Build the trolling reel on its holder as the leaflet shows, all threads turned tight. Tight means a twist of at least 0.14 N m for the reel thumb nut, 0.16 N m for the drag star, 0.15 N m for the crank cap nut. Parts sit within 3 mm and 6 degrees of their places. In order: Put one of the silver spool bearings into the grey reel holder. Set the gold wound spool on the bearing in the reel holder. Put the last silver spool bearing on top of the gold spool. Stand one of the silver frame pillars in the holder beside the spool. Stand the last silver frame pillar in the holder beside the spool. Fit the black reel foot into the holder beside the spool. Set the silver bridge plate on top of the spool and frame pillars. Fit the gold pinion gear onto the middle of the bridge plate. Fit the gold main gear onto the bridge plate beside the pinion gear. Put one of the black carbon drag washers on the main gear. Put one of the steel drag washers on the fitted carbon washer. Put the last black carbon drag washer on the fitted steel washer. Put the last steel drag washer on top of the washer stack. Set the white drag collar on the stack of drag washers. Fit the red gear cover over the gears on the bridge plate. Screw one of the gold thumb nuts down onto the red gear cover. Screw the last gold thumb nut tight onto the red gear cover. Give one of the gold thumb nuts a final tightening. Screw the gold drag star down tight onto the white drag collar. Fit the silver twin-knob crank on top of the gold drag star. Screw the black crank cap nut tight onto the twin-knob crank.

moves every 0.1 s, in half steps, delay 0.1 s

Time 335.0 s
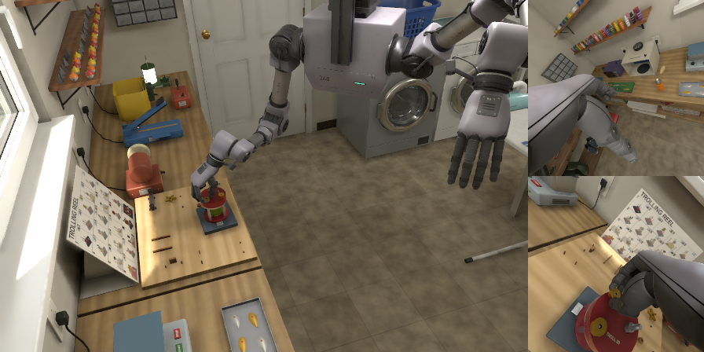C536 R428742555500600499411500454012t510532624i521557625m505559625r488543556l472540551e494711633 L585622421500600500548500588096t515512623i526395624m505394625r484394622l460398603e637567511

R497502504502538500500
R498502504502542500500t515549469
R498502504502524500500
hold
Rt518549469i498475487m500475484
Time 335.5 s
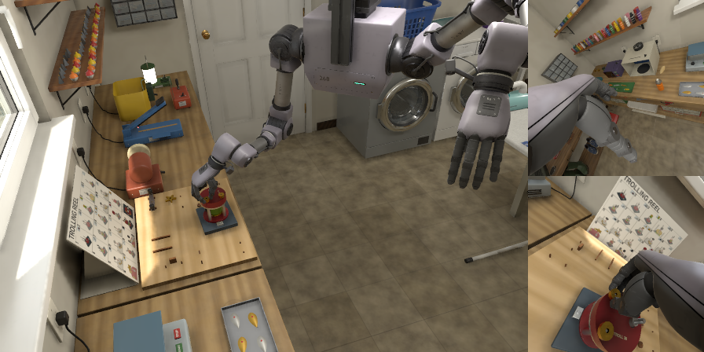C536 R428742555500600500403500475011t508532623i521557625m505559625r488543556l472540551e498712626 L585622421500600500548500588096t515512623i526395624m505394625r484394622l460398603e636567511

hold
Rt511528489i499487494m500486493
Rt498500500i500499500m500500501
Ri500500499m500501500
Rt499500500i500501500
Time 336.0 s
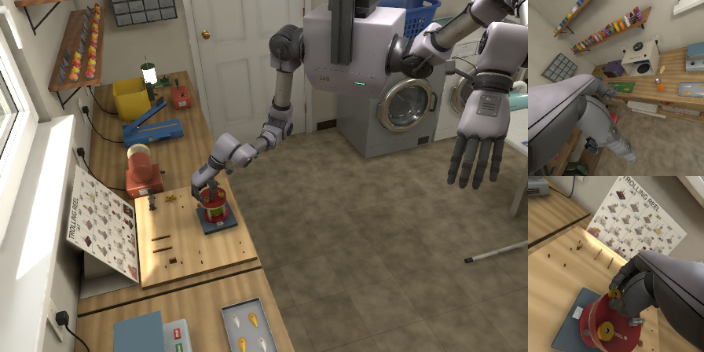C536 R428742555500600500403500475014t509530624i521558625m505560625r488543556l472540551e498712626 L585622421500600500548500588096t515512623i526395624m505394625r484394622l460398603e636567511

Rt500501499m500501500
R500502504t500500499m500501500
Rt500496499i500504500m500505500
Rt504494500i501509499m500510500r500498505l500499504
Rt505494501i501512499m500513500r500499505l501497505
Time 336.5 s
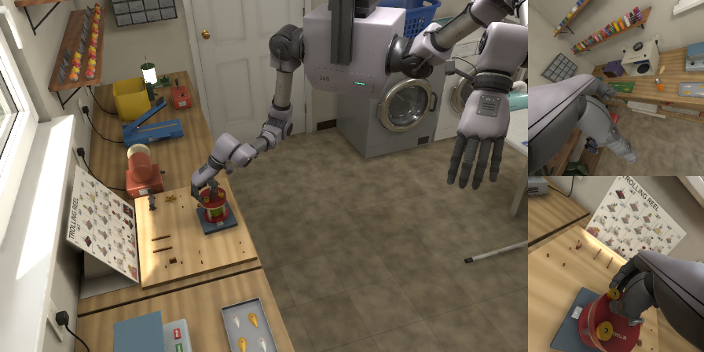C536 R428743555500600500403500476019t508528623i522561626m505562625r488543556l472540551e498712626 L585622421500600500548500588096t515512623i526395624m505394625r484394622l460398603e636567511

Rt505497501i501507500m500512500r500499505l501498506
Rt504499501r500499505l500499504
Rt504499501i500499501m500498501r500499505l500500503
R502492500t505500501m500495501r500499504
R502476498i500499500l500500501
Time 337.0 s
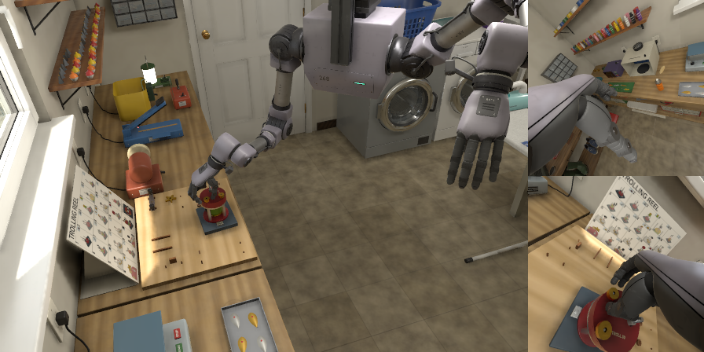C536 R428742556500600501403501475035t513523624i523571625m505575625r489541564l473538558e498712627 L585622421500600500548500588096t515512623i526395624m505394625r484394622l460398603e636567511

R504460500500492502500t501501500
R508454503500480500500t499501500m500499500
R515460508500470500500t498500500
R515470508500466500500
R517482506500464498500
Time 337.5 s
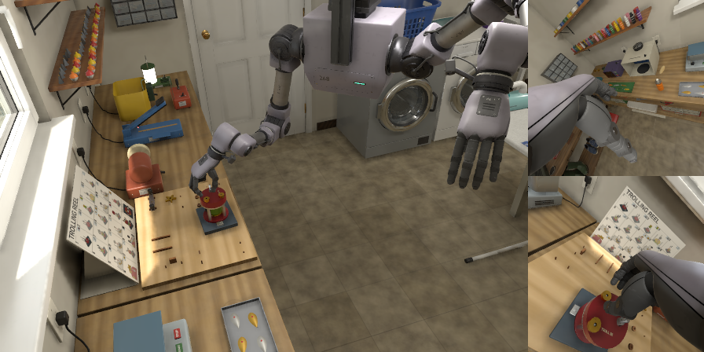C536 R430733556500600500407500463032t516523625i523570625m505571626r489540566l473538559e495712630 L585622421500600500548500588096t515512623i526395624m505394625r484394622l460398603e637567511

R517488506500462500500
R517492508500462500500
R519496508500462498500
R517498508500462498500
R519502508500462500500
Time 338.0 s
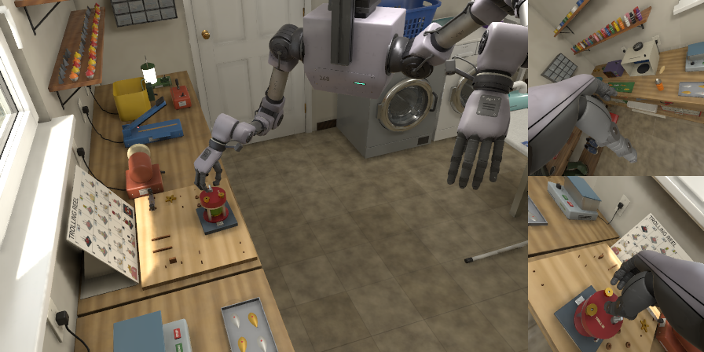C536 R434730558500600501426500433032t515523625i523570625m505571626r489540566l473538559e488707643 L585622421500600500548500588096t515512623i526395624m505394625r484394622l460398603e637567511

R519506508498464500500
R519508506498462498500
R515510506500464498500
R513512506500468500500
R513516505500476500500
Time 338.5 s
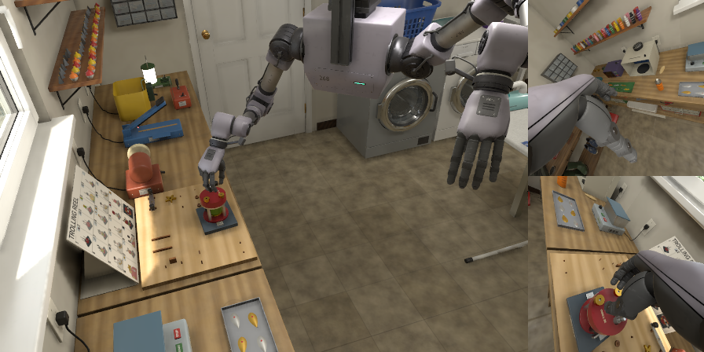C536 R439731560500600501454500411032t515523625i523570625m505571626r489540566l473538559e479699656 L585622421500600500548500588096t515512623i526395624m505394625r484394622l460398603e636567511

R508518503500484498500
R504516502498490498500
hold
R500502500500500500500
hold
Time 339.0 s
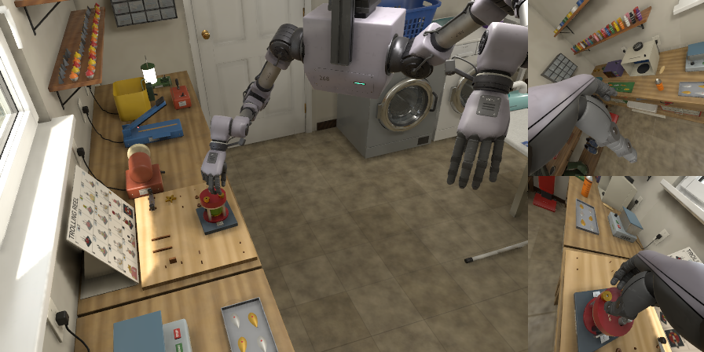C536 R441735561500600500467500405032t515523625i523570625m505571626r489540566l473538559e477696660 L585622421500600500548500588096t515512623i526395624m505394625r484394622l460398603e636567511

hold
hold
hold
hold
R500516498t500501500m500499500
R500530496
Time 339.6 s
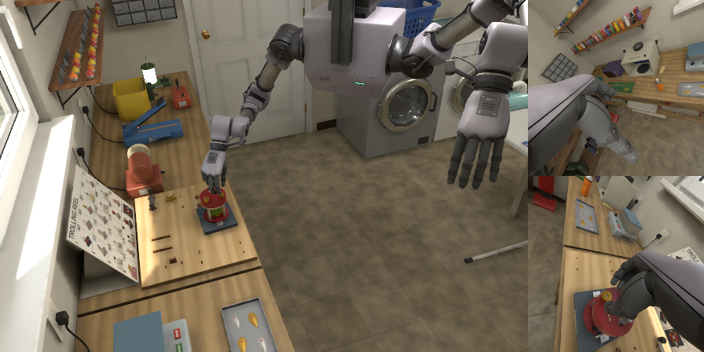C536 R441735561500600500467500406032t515523625i523570625m505570626r489540566l473538559e477696660 L585622421500600500548500588096t515512623i526395624m505394625r484394622l460398603e636567511

R502534496
R500530498
R500518498
hold
hold
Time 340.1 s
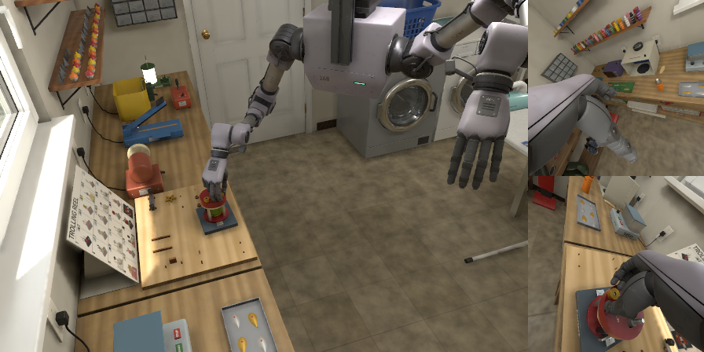C536 R441742560500600500467500406031t515524625i523570625m505570626r489540566l473538559e483700657 L585622421500600500548500588096t515512623i526395624m505394625r484394622l460398603e636567511

hold
Rt500505500i500497500m500496500
Rt500506500i500495500m500495500
Rt500506500m500494500
Rt500506500i500495500m500494500
Rt500501500i500495500m500494500
Rt500501499i500495500m500494500
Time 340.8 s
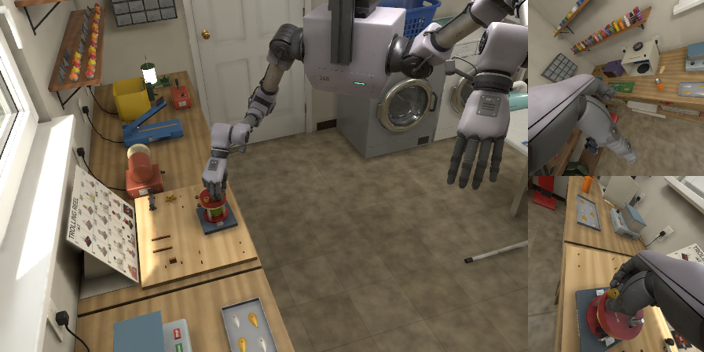C536 R441742560500600500467500406020t515529625i522565625m505563626r489540566l473538559e483700656 L585622421500600500548500588096t515512623i526395624m505394625r484394622l460398603e636567511

Ri500495500m500499499
Ri499495500m500500499
Rt501511498i500496499m500494498
Rt503530489i499487494m500484493r500500497l500500498
Rt505540481i498481491m500480490
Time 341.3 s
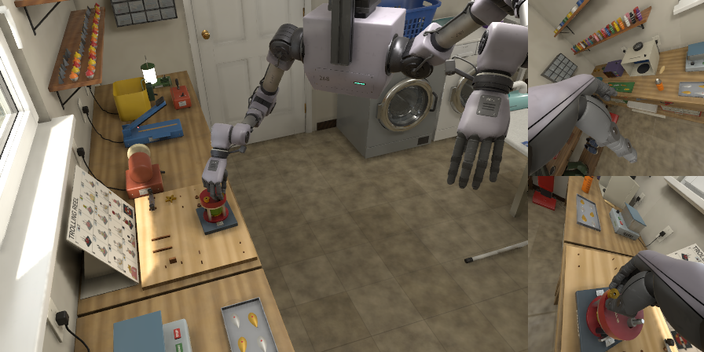C536 R441742560500600500467500406016t515529625i522560626m505560625r489540566l473538559e483701656 L585622421500600500548500588096t515512623i526395624m505394625r484394622l460398603e637567511

Rr500500497l500500497
Ri498481492m500480490r500500497
Rt505537482r500500497l500500498
Rr500500497l500500498
hold
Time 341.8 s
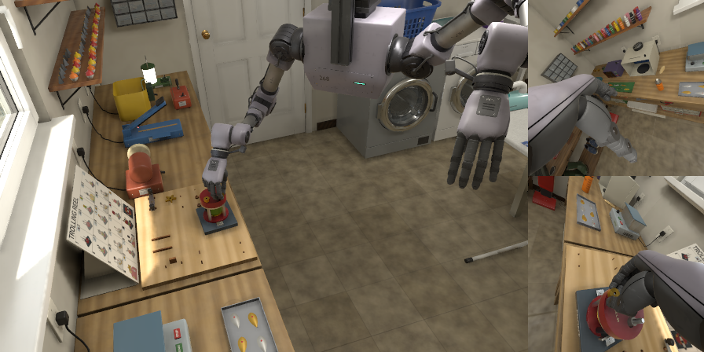C536 R441742560500600500467500406012t515531624i522559625m505558626r489540561l473538556e483700656 L585622421500600500548500588096t515512623i526395624m505394625r484394622l460398603e636567511

Rr500501497l500501498
hold
hold
Rr500501498l500501498
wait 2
R498500498500538500500
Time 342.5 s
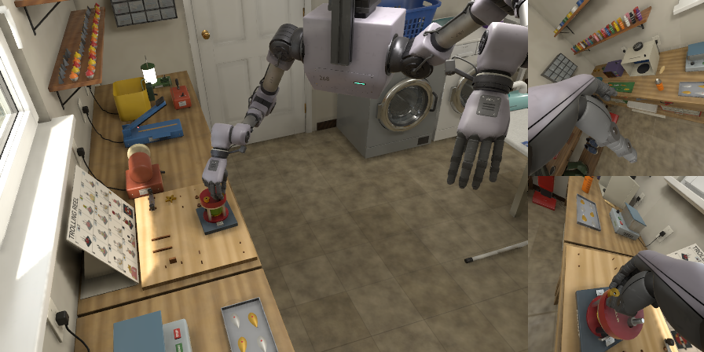C536 R441742560500600500467500406012t515531624i522559625m505558626r488542556l472539552e483700657 L585622421500600500548500588096t515512623i526395624m505394625r484394622l460398603e636567511

R498502500500572500500
R498502500500552500500t506542478i498478490m500478488r500501500l500501499
R498502500502520500500t510546473i498477489m500475485
Rt513550468i498476487m500473483
hold
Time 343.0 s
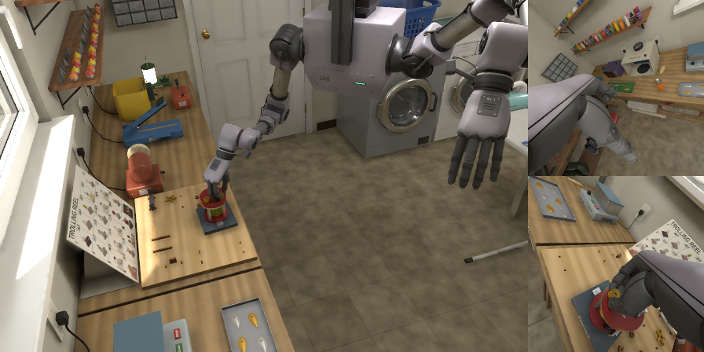C536 R441742560500600500437500422012t510531624i521557625m505559626r488543556l472540551e496707649 L585622421500600500548500588096t515512623i526395624m505394625r484394622l460398603e637567511

R496502502500504502500
R496502502500526500500
R496500502502544500500
R496500502502534500500
R497502504500514500500t517550468i498477488
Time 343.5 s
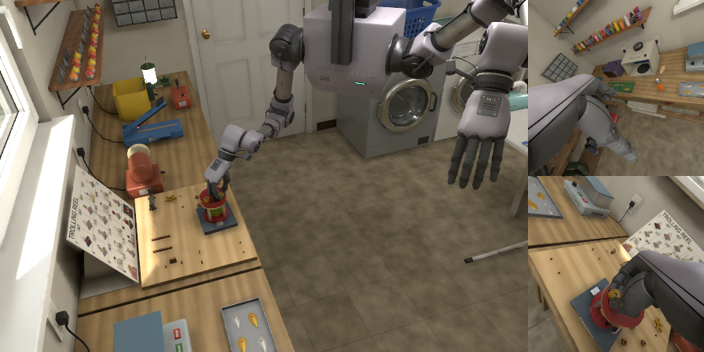C536 R441742559500600500425500434011t508531623i521556624m505559626r488543556l472540550e502710643 L585622421500600500548500588096t515512623i526395624m505394625r484394622l460398603e637567511

hold
R497500504502502500500t519550468
hold
hold
Rt515542478i499482492m500479488
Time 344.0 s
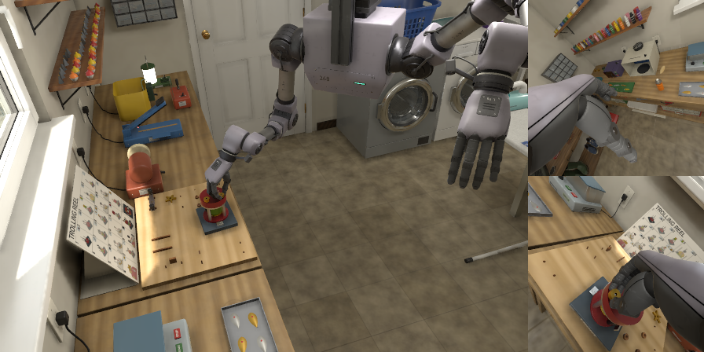C536 R441742560500600500421500438011t509531624i521557624m505559625r488543556l472540550e504710642 L585622421500600500548500588096t515512623i526395624m505394625r484394622l460398603e636567511

Rt504515496i499493498m500492497
Rt498500500i500499500m500501500
Rt498500500i500500499
Rt499500499i500500499
Rt500500499i500500499m500501500
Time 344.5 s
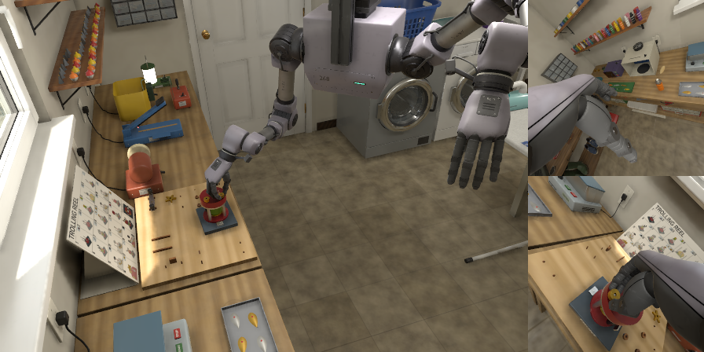C536 R441742560500600500421500439016t508529624i521559625m505560626r488543556l472540550e504710642 L585622421500600500548500588096t515512623i526395624m505394625r484394622l460398603e636567511

R500502502t500498499i500501500m500503500
Rt502495500i501506500m500507500r500499503l500499503
Rt504494501i501511500m500511500r500499505l501498505
Rt505496501i501511500m500512500r500499505l501498506
Ri501506501m500510500r500499505l500499505
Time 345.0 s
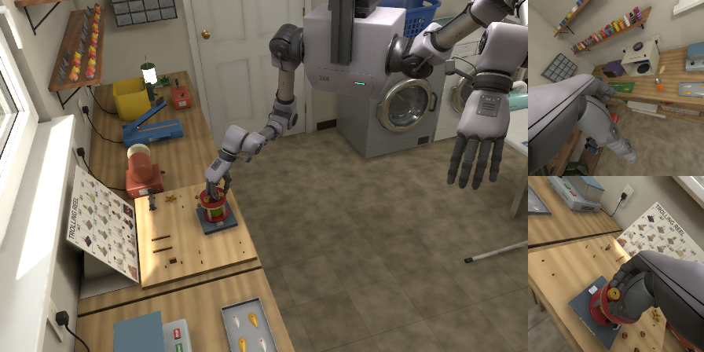C536 R441742560500600500421500439027t510524624i522566625m505566625r488542559l473539553e504710642 L585622421500600500548500588096t515512623i526395624m505394625r484394622l460398603e636567511

Rt503500500r500499505l500499504
Rr500499504
Rl500500501
R498498498i500502500m500505501
R498486498
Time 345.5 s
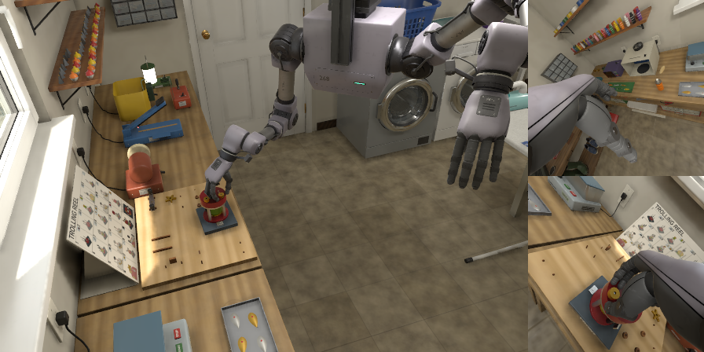C536 R441742560500600500421500439033t515523624i523571625m505571624r489540566l473537559e504710642 L585622421500600500548500588096t515512623i526395624m505394625r484394622l460398603e637567511

R494472499i500501500
R482458502i500498500m500498501
R466450506m500495500
R439460513
R420478518
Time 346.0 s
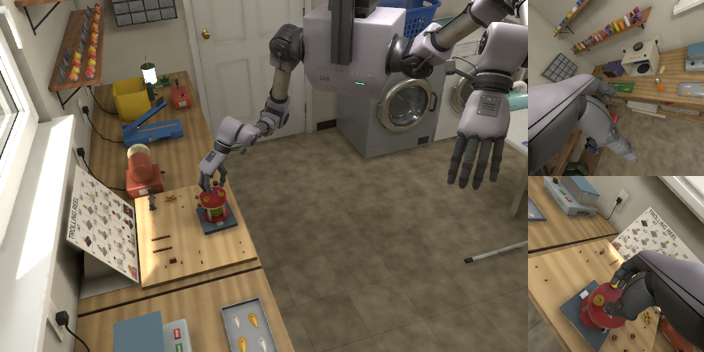C536 R436733561500600500421500439034t515523624i523571625m505572625r489540566l473538559e495709644 L585622421500600500548500588096t515512623i526395624m505394625r484394622l460398603e637567511

R416492518
R425504515
R441508513
R457508509
R476506505
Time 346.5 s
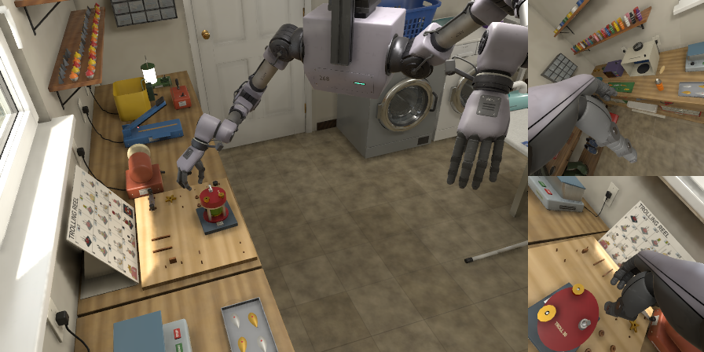C536 R416732565501600500421501439033t515523624i523571625m505571625r489540566l473538559e468694655 L585622421500600500548500588096t515512623i526395624m505394625r484394622l460398603e637567511

hold
hold
R500500500
hold
B495496503
B487490508
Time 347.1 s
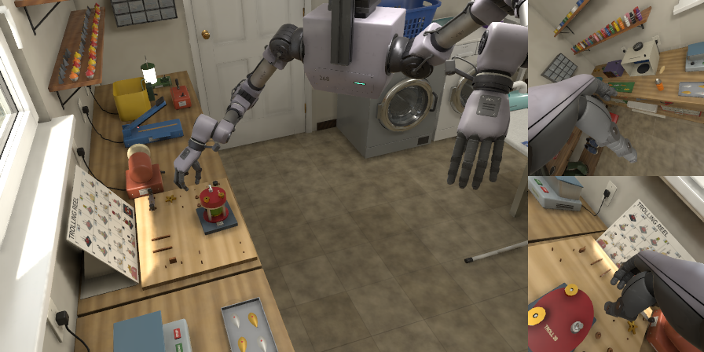C536 R414733565500600500421500439033t515523624i523571625m505571625r489540566l473538559e465692656 L585622421500600500548500588096t515512623i526395624m505394625r484394622l460398603e637567511

B477483514
B468476519
B461469524
B456465526
B451462530
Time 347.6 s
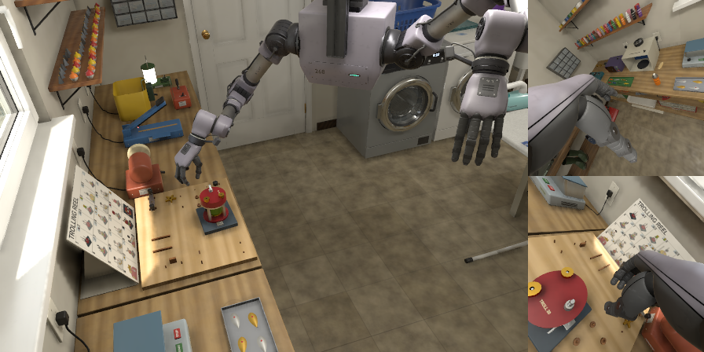C536 R413733575500600500425500434033t515523624i523571625m505571625r489540566l473538559e460692667 L593622442500600500542500591096t515512623i526395624m505394625r484394622l460398603e639567532

B449460531
B449459532
B450460531
B453463529
B458467526
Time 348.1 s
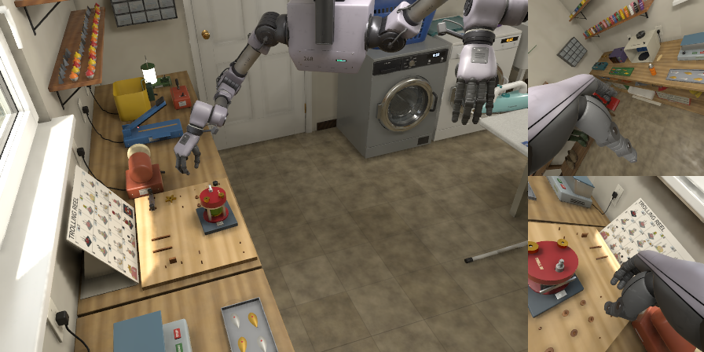C536 R411733592500600501434501425033t515523624i523571625m505571625r489540566l473538559e446692689 L605622482500600500531500595096t515512623i526395624m505394625r484394622l460398603e639567576

B465472522
B471478518
B480485512
B490492506
hold
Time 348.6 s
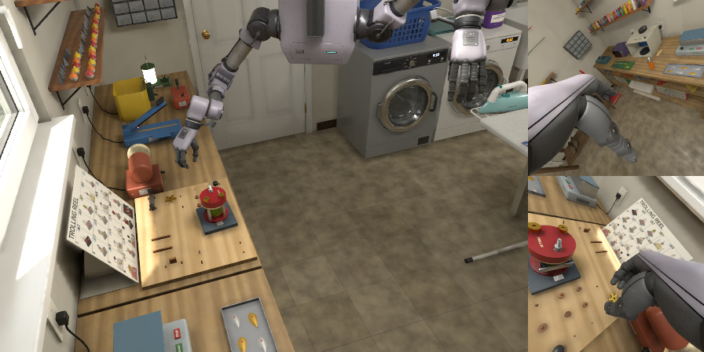C536 R408733602500600500439500421033t515523624i523571625m505571625r489540566l473538559e435692702 L609622505500600500524500597096t515512623i526395624m505394625r484394622l460398603e637567605

hold
hold
hold
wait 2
Rt500497501i500505501m500496498
Rt500486502i502516502m500483487
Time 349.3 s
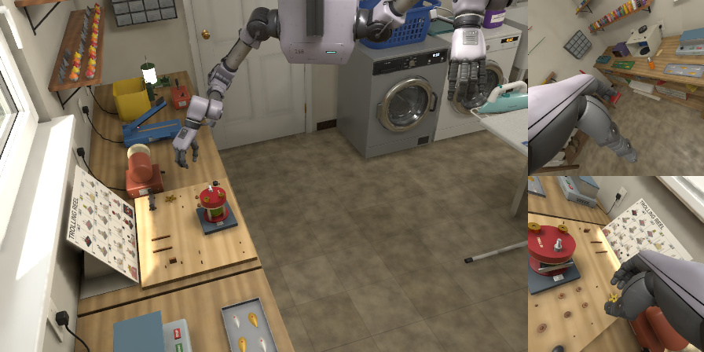C536 R408733602500600500439500421033t515523624i523571625m505571625r489540566l473538559e435692703 L609622505500600500524500597096t515512623i526395624m505394625r484394622l460398603e637567605

Rt500474501i502527501m500475469
Rt500471498i502527498m500479461
Rt501480497m500491470
Rm500499482
Rt500496499m500500492
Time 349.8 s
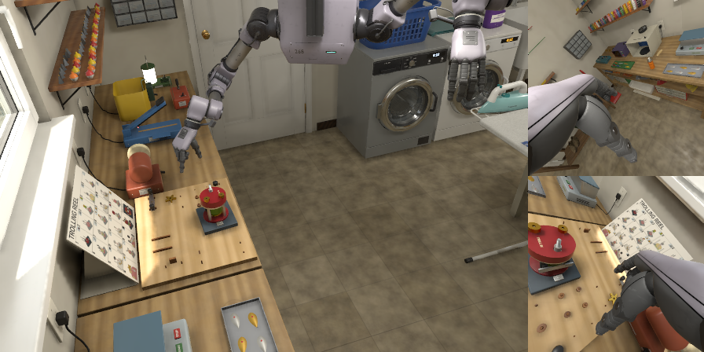C536 R408733602500600500439500421068t515490624i526604625m505543581r489540566l473538559e435692703 L609622505500600500524500597096t515512623i526395624m505394625r484394622l460398603e637567606

Rm500500496
R498502500t500505501i500498500
R490512499t500509501i500495501m500500499
R480524498500502500500t500511501i499492501
R465538496498504500500t499511500i499491500
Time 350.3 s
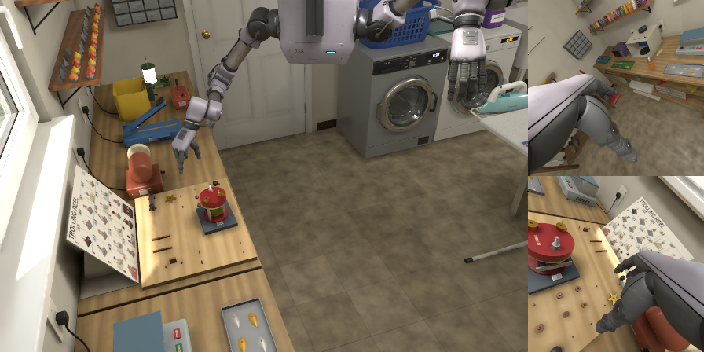C536 R406735602500600500439501421062t515495624i525600626m505543575r489540566l473538559e435692702 L609622505500600500524500597096t515512623i526395624m505394625r484394622l460398603e637567606

R455550493498506500500t500511500i499490500
R445564493498506502500t500511500i499491500
R439572493498506502500t500511500i499490500
R437576494498506502500t500511500i499490500
R441576493496506502500t500510500i499489500
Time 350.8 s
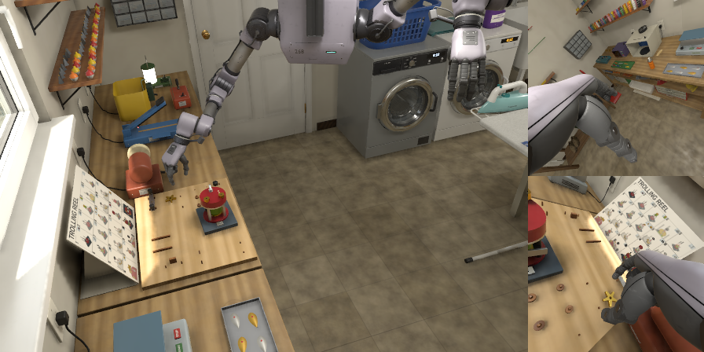C536 R392751600500600499435499424036t515513624i524584626m505543574r489540566l473538559e437696697 L609622505500600500524500597096t515512623i526395624m505394625r484394622l460398603e637567606

R451568494496506502500t500508500i499490500
R461560497498506502500t500501499i500495499
R473544497t501520495i498477494m500500498r500500498l500500499
R486532498t500499500i500497500m500501500r500500501l500500501
R494516499t500498501m500500501r500500501l500500501
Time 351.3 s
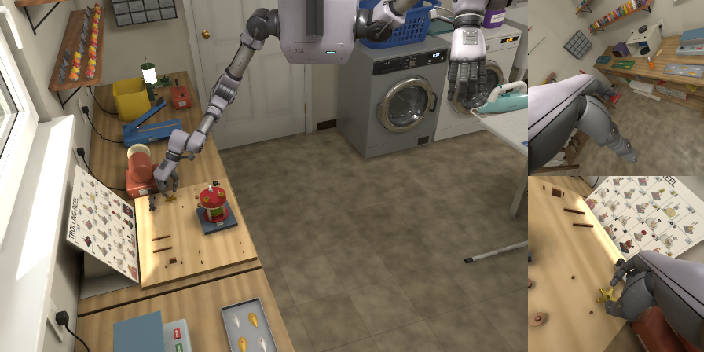C536 R381767599499600498432498427008t515530622i522562623m505543573r489540565l473538559e441700686 L609622505500600500524500597096t515512623i526395624m505394625r484394622l460398603e637567606

Rm500500501
R500500500
hold
hold
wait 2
R500510500
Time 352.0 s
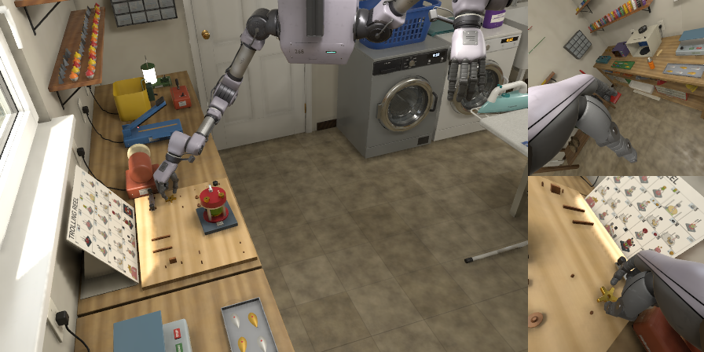C536 R381768599499600498432497427019t515523624i523570626m505544574r489540566l473538560e441701684 L609622505500600500524500597096t515512623i526395624m505394625r484394622l460398603e637567606

R500522498
R502524498
R502520500
hold
R500504500
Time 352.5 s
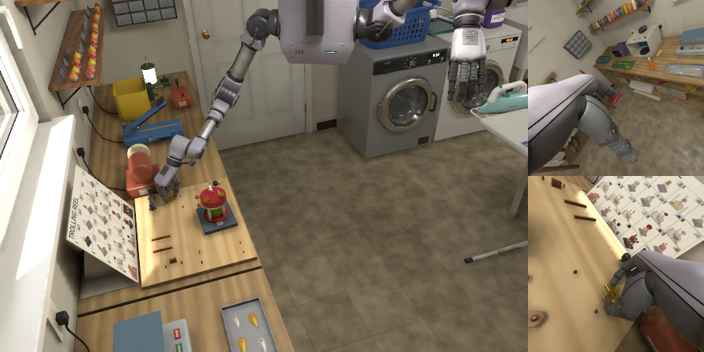C536 R381772598499600498432497427020t515522624i523570626m505544574r489540566l473538560e443702682 L609622505500600500524500597096t515512623i526395624m505394625r484394622l460398603e637567606

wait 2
Rt500502500i500499500
Rt500505500i500495500
hold
Rt500505500i499495500
Rt500506500i499495500
Rt500506500i499495500
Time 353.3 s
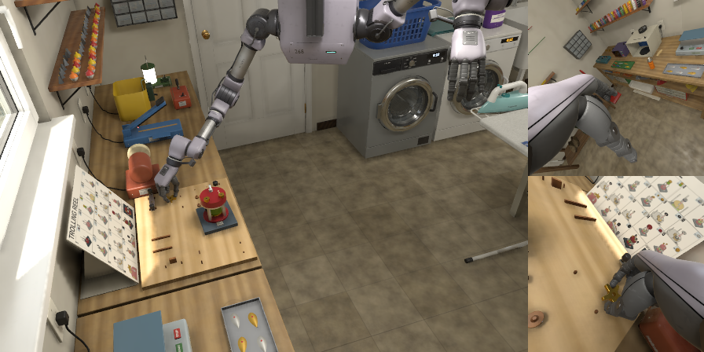C536 R381772598499600498432498427016t515523625i522565626m505544574r489540566l473538560e443702682 L609622505500600500524500597096t515512623i526395624m505394625r484394622l460398603e637567606

Rt500507500i499495500
Rt500507500i499495500
Rt500508499i499494500
Rt501507498i500496498l500500499
Rt501511497i499493497m500500497r500500497l500500498
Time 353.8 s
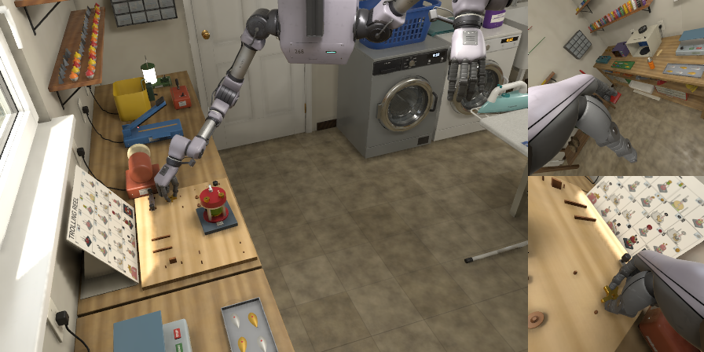C536 R381772598499600498432498427011t514525626i521559626m505544574r489540566l473538560e443702682 L609622505500600500524500597096t515512623i526395624m505394625r484394622l460398603e637567606

Rt501512497i499492496l500500497
R500504502t501512497m500500497r500500497
R500494502m500500497r500500497l500500498
R500480500m500500497l500500498
R507462495500498500500t502509498i499492498m500500497r500500497l500500498
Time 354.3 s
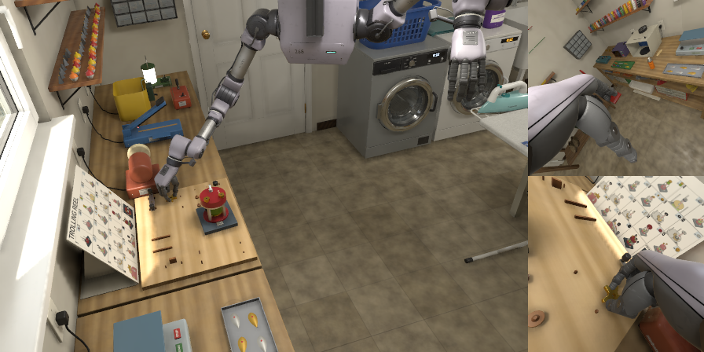C536 R381772599499600498432498427009t514528624i521559625m505544570r489540562l473538557e443702682 L609622505500600500524500597096t515512623i526395624m505394625r484394622l460398603e637567606

R521450487500496500500t502506499i499495499m500500497r500500497l500500498
R540442479500492500500t502505499r500501498l500501498
R555436469500490500500r500501500l500501499
R564432464500488500500m500500501l500501500
R572432459500486500500t502506499i500493498m500500501r500500501
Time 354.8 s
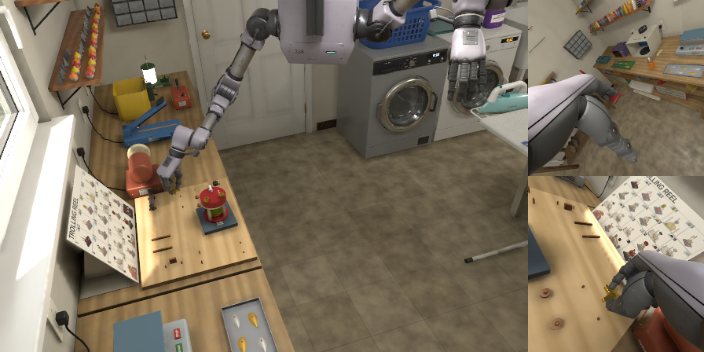C536 R389758594498600498435497424009t514528624i522560626m505544566r488541559l473538554e442701687 L609622505500600500524500597096t515512623i526395624m505394625r484394622l460398603e637567606

R573432457500486498500t502507499i500492497
R573436457500486498500t501508499i499491497m500500499r500500499
R577438456500486500500t501510498i499491497m500501498l500501499
R577442456500486500500t502511498i499491497m500500497r500501498l500501498
R577446454500486498500t502509498i499492497m500501498r500501498
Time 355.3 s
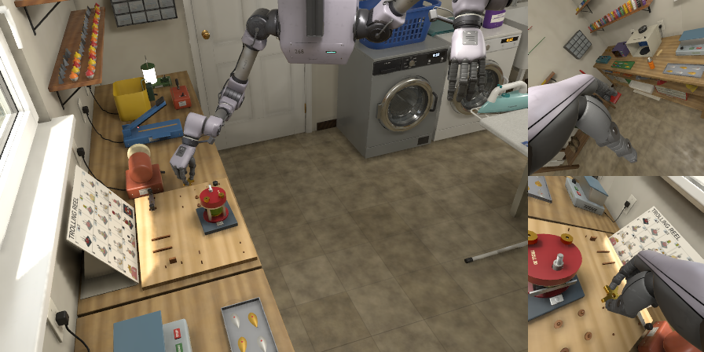C536 R409740583498600497446497416009t514527625i521559626m505544566r488541559l473539554e450705681 L609622505500600500524500597096t515512623i526395624m505394625r484394622l460398603e637567606

R575454457500486498500t502508498i499493497
R568470462502486498500t502507499i499494498
R557488469502488500500t502506499i500495499m500499502r500499502l500499501
R534506480500494500500l500499502
R519518490t501505499i499493498m500499502r500499502
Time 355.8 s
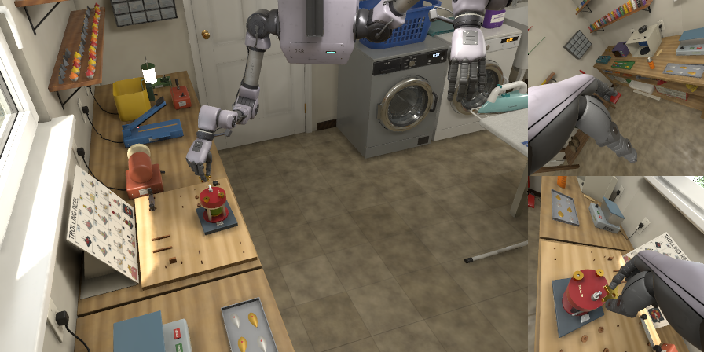C536 R428730572499600498457497410010t515528625i522560626m505545565r488542557l472540552e466710667 L609622505500600500524500597096t515512623i526395624m505394625r484394622l460398603e637567606

R506514497m500500502r500500502
hold
R500502500500498500500
hold
hold
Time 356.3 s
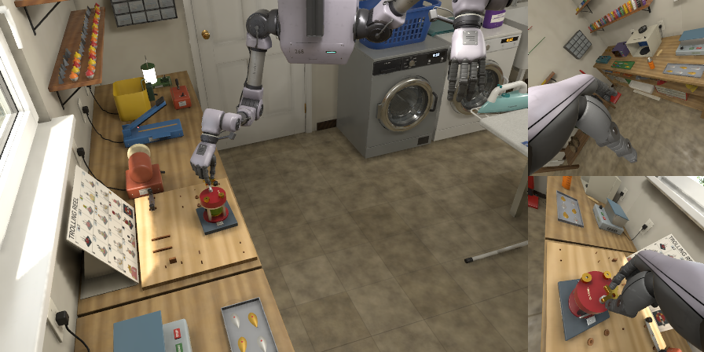C536 R430733571499600497458497409009t515527625i522559626m505544568r488541560l473539554e469711666 L609622505500600500524500597096t515512623i526395624m505394625r484394622l460398603e637567606

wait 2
R500500496
R499502494
R499504494
R500506498
R500508500
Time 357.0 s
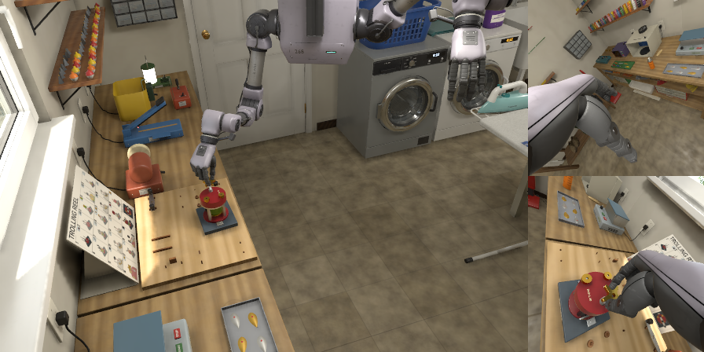C536 R430733570500600497458497409009t515527625i522559626m505544568r488542560l473539554e469710665 L609622505500600500524500597096t515512623i526395624m505394625r484394622l460398603e637567606

R500510500
R500510500
R500510500
R500510502
R500510500
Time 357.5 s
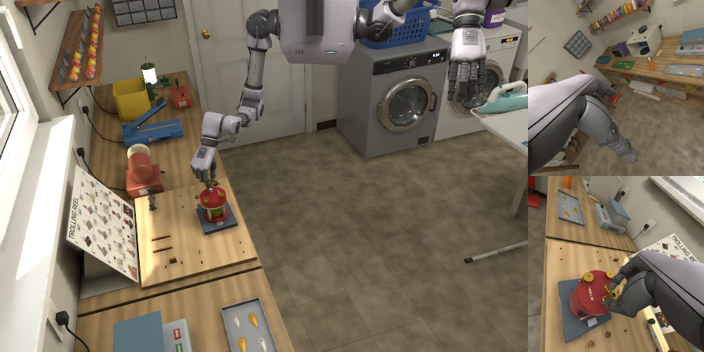C536 R430736570499600497458497409009t515527625i522559626m505544568r488542560l473539554e469711665 L609622505500600500524500597096t515512623i526395624m505394625r484394622l460398603e637567606

R500512500
R500510500
R500506500
R500502500
hold
